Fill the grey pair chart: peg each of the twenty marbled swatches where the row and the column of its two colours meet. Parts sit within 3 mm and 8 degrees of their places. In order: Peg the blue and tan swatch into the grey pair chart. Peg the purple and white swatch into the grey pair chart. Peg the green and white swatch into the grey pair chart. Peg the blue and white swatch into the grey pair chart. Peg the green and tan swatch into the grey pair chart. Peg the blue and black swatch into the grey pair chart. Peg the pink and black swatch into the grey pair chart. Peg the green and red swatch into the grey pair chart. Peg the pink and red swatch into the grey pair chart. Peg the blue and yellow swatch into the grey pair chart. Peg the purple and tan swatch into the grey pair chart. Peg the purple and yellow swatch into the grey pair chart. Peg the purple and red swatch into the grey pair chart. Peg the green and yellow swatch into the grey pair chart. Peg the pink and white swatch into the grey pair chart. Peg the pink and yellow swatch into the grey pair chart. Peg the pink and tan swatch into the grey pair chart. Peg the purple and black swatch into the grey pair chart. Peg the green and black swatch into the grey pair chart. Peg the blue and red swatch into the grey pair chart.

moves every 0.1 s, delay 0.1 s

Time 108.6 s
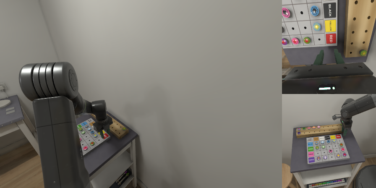C530 R443654391500600500566500575035e443530326

R543500531
R541500529
R535501524
R526502517
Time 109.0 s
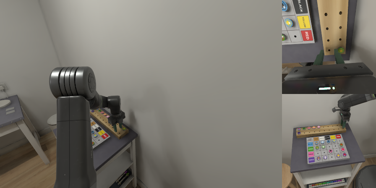C530 R460654402500600500566500575035e449535333

R515502510
R506501504
hold
hold
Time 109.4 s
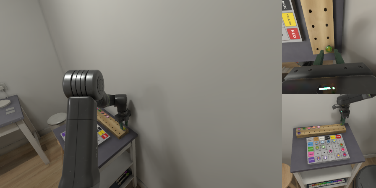C530 R467655408500600500566500575035e453538337

hold
hold
R499507498
R499515498
R500516499
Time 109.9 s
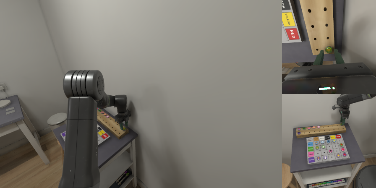C530 R467657408500600500566500575035e453538338

R500511499
R500505498
hold
hold
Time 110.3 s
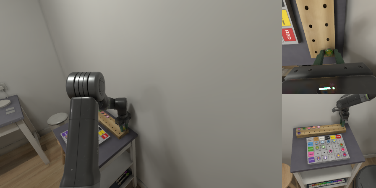C530 R467662407500600500566500575035e452541340

R500499499500500500465
hold
hold
hold
hold
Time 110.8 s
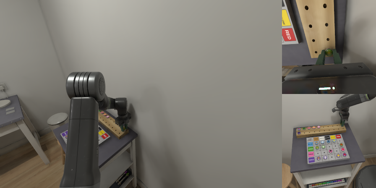C530 R467662408500600500566500575025e452541340

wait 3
R500490499
R499481499
R490477495
R478480490
R466487486
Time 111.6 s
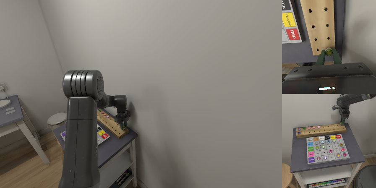C530 R465656407500600500566500575025e452538337

R458494483
R454498481
R454499481
R454499482
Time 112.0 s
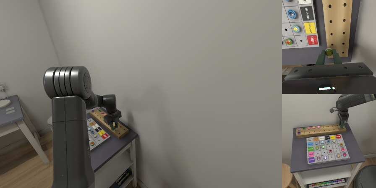C530 R446652400500600500566500575025e441532329

R454500481
R454499481
R454499481
R455500481
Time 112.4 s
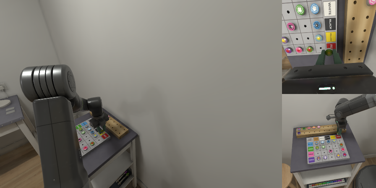C530 R429652393500600500566500575025e435531325

R459503483
R470506487
R482509492
R492506496
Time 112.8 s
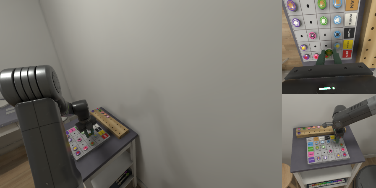C530 R412654387501600500566500575025e427531322

hold
hold
hold
R501507499
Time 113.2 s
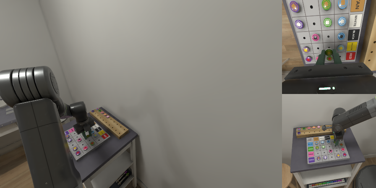C530 R410656386500600500566500575025e425532322

R501514499
R501515499
R500511499
R500509499
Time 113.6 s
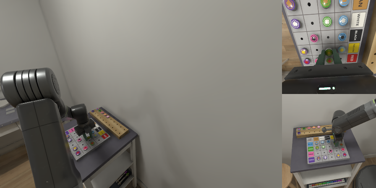C530 R410661386500600500566500575025e424534325

R500508499
R500505499
hold
hold
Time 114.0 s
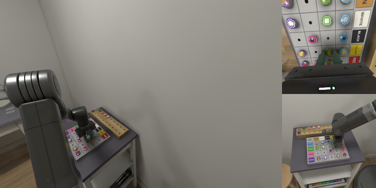C530 R410664386500600500566500575025e423535326

R500499499500500500510
hold
hold
hold
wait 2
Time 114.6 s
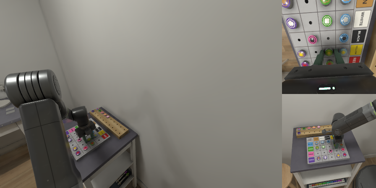C530 R410664386500600500566500575035e423535326

R501495499
R501487499
R502480504
R504477512
R508481524
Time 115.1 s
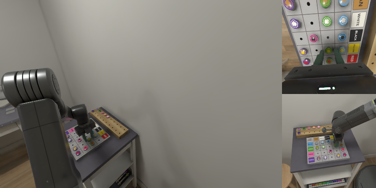C530 R410659387500600500566500575035e425533325

R512488536
R514496543
R515499544
R515499544
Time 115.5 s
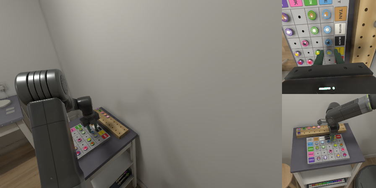C530 R415654401500600500566500575035e427537330

R515499545
R514499545
R514499545
R514500543
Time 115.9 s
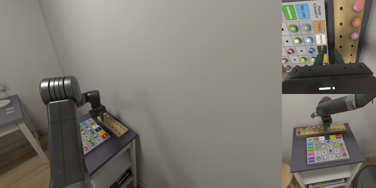C530 R421654420500600499566501575035e430546342

R514500542
R512501536
R508502525
R505502514
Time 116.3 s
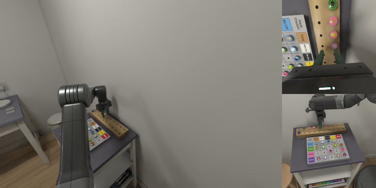C530 R427654438500600499566501575035e432559353

R502500505
hold
hold
R500499499
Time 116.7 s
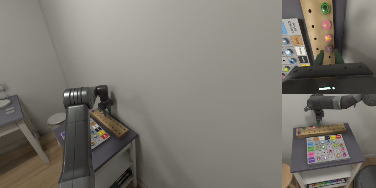C530 R428655442500600500566500575035e433563356

R500504499
R500511499
R500515499
R500513499
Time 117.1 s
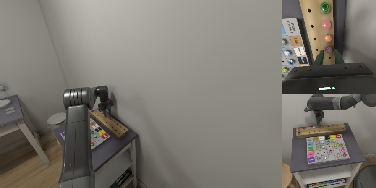C530 R428657442500600500566500575035e432564357

R500508498
hold
hold
R500499499
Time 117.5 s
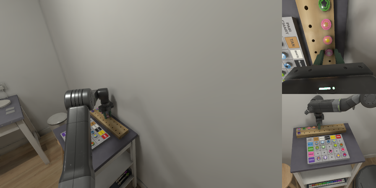C530 R428662442500600500566500575035e432565358

R500499499500500500465
hold
hold
R500499499
hold
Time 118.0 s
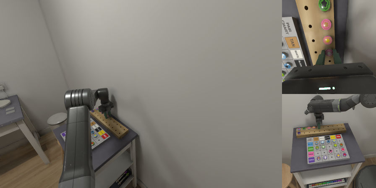C530 R428662442500600500566500575025e432566358

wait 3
R500490499
R499481497
R492476489
R484479479
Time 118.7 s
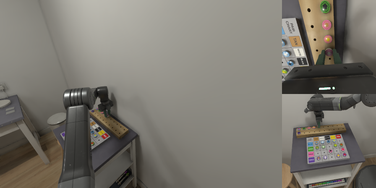C530 R427657442500600500566500575025e432564356

R475486470
R469494463
R466498459
R466499459
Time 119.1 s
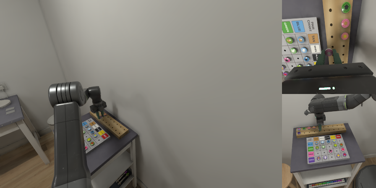C530 R416652429500600500566500575025e428553348

R466499459
R466499459
R466499459
R466499459
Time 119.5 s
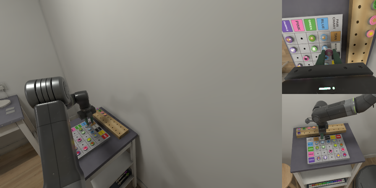C530 R399652409500600500566500575025e420543334

R467500460
R470502464
R478506473
R487508483
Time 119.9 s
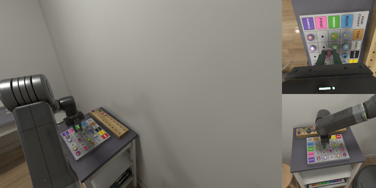C530 R388653396500600500566500575025e415540328

R494506492
hold
hold
hold
hold
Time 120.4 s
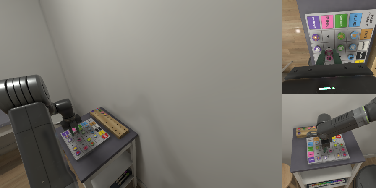C530 R385656393500600500566500575025e413539326

R500507499
R500515499
R500515499
R501511499
R501509499
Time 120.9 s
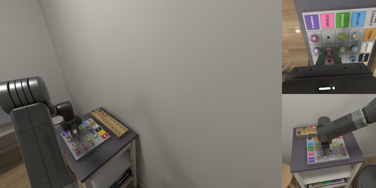C530 R385661393500600500566500575025e412542328

R500508499
R500505499
hold
hold
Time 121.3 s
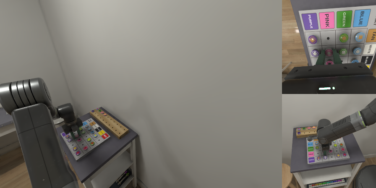C530 R385664393500600500566500575025e411543329

hold
R500499499500500500510
hold
hold
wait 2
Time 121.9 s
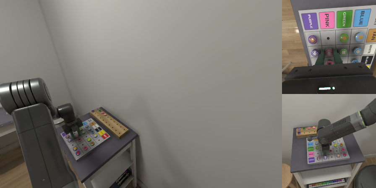C530 R385664393500600500566500575035e411543329

hold
R501495500
R501487500
R503480504
R508475512
